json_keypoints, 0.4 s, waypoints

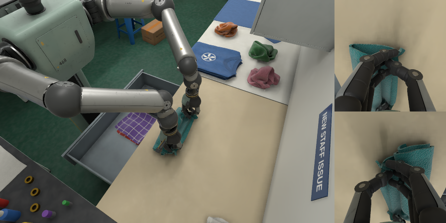R 649 -50 819, 5 2 -100, -100 0 -5, 0, tips 0 -4 142, 23 0 143, 0 13 147, -23 1 143. L 646 159 819, 5 -2 -100, 100 1 5, 0, tips 0 -2 140, 23 6 142, 0 -12 148, -23 2 143. Base. Camera 832 -357 1592, -32 49 -81, 87 49 -4
{"right": {"points": [642.4, -52.1, 939.0, 658.5, -50.0, 819.7, 638.6, -50.0, 818.7], "thumb": [0.0, -4.1, 142.0], "index": [23.0, 0.0, 142.7], "middle": [0.0, 13.2, 147.0], "ring": [-23.0, 1.3, 143.0]}, "left": {"points": [640.3, 161.8, 939.1, 656.0, 159.2, 819.7, 636.0, 159.1, 818.8], "thumb": [0.0, -2.4, 140.4], "index": [23.0, 6.3, 141.5], "middle": [0.0, -11.7, 148.3], "ring": [-23.0, 2.4, 143.3]}, "base": [0.0, 0.0, 0.000]}

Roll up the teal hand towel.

{"right": {"points": [643.3, -52.4, 942.5, 659.5, -50.4, 823.2, 639.6, -50.4, 822.1], "thumb": [0.0, 11.6, 132.7], "index": [23.0, -1.9, 141.4], "middle": [0.0, -3.3, 140.7], "ring": [-23.0, -1.2, 141.4]}, "left": {"points": [642.5, 161.9, 942.6, 658.0, 159.5, 823.2, 638.0, 159.4, 822.3], "thumb": [0.0, -15.2, 132.3], "index": [23.0, 6.2, 141.3], "middle": [0.0, 7.5, 140.1], "ring": [-23.0, 7.4, 141.3]}, "base": [-0.6, 0.1, 0.000]}
